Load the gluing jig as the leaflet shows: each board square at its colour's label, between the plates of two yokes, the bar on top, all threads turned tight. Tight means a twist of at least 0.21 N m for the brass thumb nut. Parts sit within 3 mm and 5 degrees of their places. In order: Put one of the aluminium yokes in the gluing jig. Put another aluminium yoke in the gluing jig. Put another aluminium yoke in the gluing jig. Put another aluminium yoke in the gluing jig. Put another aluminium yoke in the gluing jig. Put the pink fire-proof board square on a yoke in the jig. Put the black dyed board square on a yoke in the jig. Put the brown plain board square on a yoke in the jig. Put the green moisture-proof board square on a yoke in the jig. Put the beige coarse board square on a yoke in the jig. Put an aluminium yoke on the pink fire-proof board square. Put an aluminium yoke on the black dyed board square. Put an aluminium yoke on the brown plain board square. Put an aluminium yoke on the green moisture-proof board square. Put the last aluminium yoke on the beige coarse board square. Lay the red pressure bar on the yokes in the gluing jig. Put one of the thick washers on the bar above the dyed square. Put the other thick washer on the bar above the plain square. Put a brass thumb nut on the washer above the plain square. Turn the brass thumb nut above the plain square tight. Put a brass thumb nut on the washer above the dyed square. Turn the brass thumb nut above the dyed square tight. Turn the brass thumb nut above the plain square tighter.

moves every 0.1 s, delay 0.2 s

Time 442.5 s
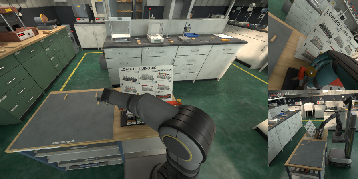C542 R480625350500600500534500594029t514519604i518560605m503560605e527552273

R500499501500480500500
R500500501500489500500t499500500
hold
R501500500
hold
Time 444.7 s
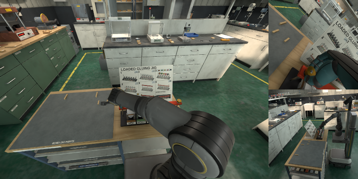C542 R480625350499600500510500600020t513522604i518555605m504555605e530551270

R501500501500531499500t503516496i500488497
Rt505519494i500487496
R500500500500505500500t507521493i499487496m500494498
Rt508524492i498485495
Rt509524492
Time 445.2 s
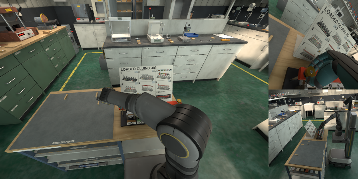C542 R480625351500600500544500590018t509522604i519554605m503553604e525552275

R501500501500500500500
R501500501500502500500i499484494
R501500501500515500500
R501500501500527500500
R501500501500526500500t511523491
hold
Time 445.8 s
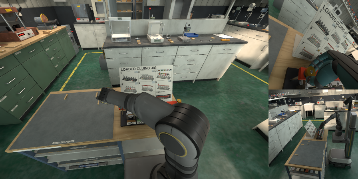C542 R480625351500600500555500583018t508523604i518554605m503553604e523553277

R501500500500506500500
Rt514523491
hold
Rt515523491
R500500501499507500500
R500500501499519500500t516524491
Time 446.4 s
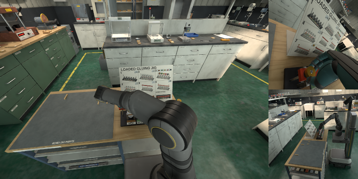C542 R480625350500600501566500575017t507523603i518554605m503553605e521554280

R500500501500523500500
R500500501500518500500
Rt517524491
hold
hold
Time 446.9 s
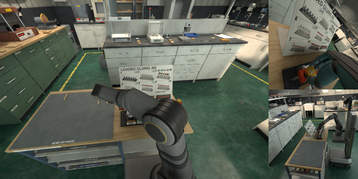C542 R480625350500600500580500560018t507523603i518554605m503553605e518556283

Rt512519494i499488496m500495498
Rt505506499i499496499m500498500
Rt500499500i500501500m500501500
Rt500499500i500501500m500501500
Rt501498500i500502500m500502500
R501500500500501500500t501498500i500502500m500502500
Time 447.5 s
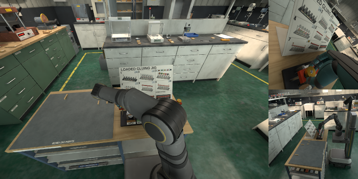C542 R480625351500600500580500560021t506521603i519555605m503555605e518556284

Rt501497500i500504500m500504500
Rt501497500
Rt501498500i500502500
Rt503499501i499501500
Rt504500501m501501500
Rt504501501
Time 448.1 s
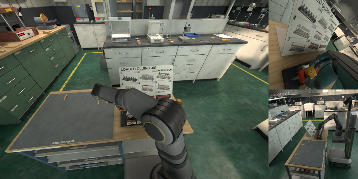C542 R480625350500600500581500559029t508518604i519559605m503559605e518556284

hold
Rt502501500
hold
R501494500t501495500i500506500m500506500
R501483500t501489500i500512500m500511500
R500473498500497500500t500484500i500516500m500516500
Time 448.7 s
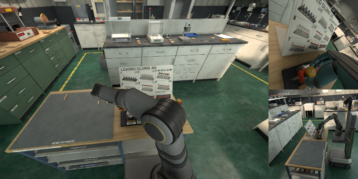C542 R480624350500600500581500559033t512517604i518562605m504563605e518556284

R499469493500490500500t500483500i500516500m500516500
R499470489500483500500
R499474487500477500500t500494500
R499478488500473500500
R499481489500472500500
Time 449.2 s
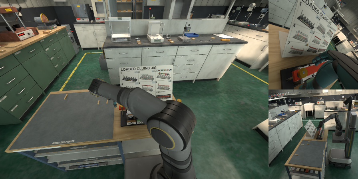C542 R482612352500600500571500570069t512498605i518580605m504580605e525552282

R499482489499471500500
R499482489499471500500
R499482489500471500500
R499483489500472500500
R498482488500472500500
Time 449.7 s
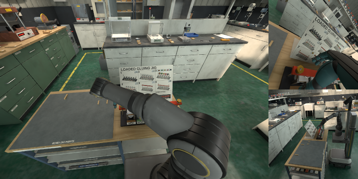C542 R478606343500600500537500593070t512498605i518580605m504581605e531551267

R498481487500472500500
R498481485500475500500
R498484483500481500500
R498488485499488500500
hold
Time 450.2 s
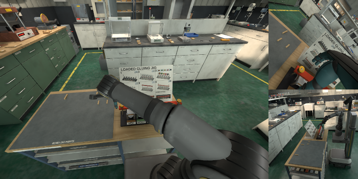C542 R478599337500600500501500600070t512498605i518580605m504581605e538551258

hold
hold
hold
hold
hold
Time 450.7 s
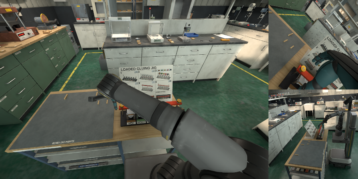C542 R477597334500600500495500600070t512498605i518580605m504581605e540551256

hold
hold
hold
hold
hold
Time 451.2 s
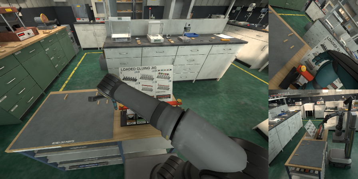C542 R477597334500600500495500600070t512498605i518580605m504581605e540551256

done
